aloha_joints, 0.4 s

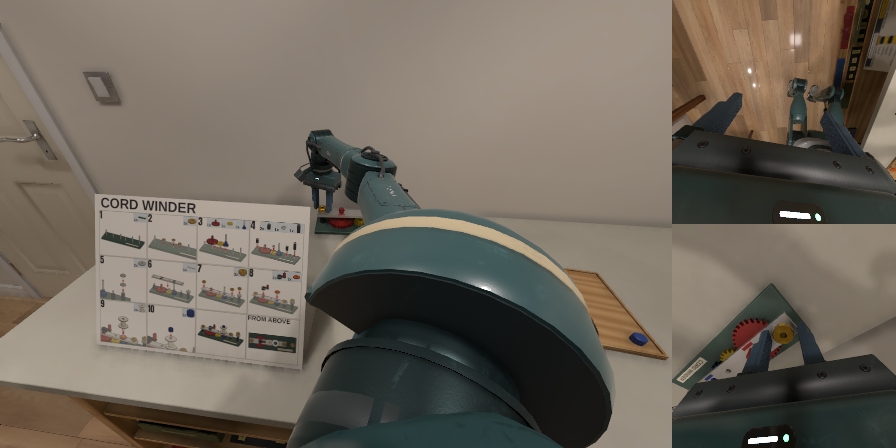R joints 76 66 -70 25 -98 88 -126, 402 -716 73, 1 1 -100, 100 -9 1, 36. L joints -3 124 33 118 -47 96 -138, 306 294 338, 0 0 -100, 0 -100 0, 110. Torso joints 347. Base. Head -66 34. Camera 66 -81 493, 34 -75 -56, -91 -41 0
[-0.047, 2.156, 0.581, 2.066, -0.812, 1.676, -2.412, 1.00, 1.330, 1.155, -1.225, 0.443, -1.711, 1.540, -2.203, 0.33, 0.347, 0.000, 0.000, 0.000, -1.144, 0.597]

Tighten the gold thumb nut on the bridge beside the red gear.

[-0.047, 2.157, 0.581, 2.066, -0.812, 1.676, -2.412, 1.00, 1.339, 1.144, -1.232, 0.418, -1.707, 1.542, -2.890, 0.15, 0.347, 0.000, 0.000, 0.000, -1.144, 0.597]
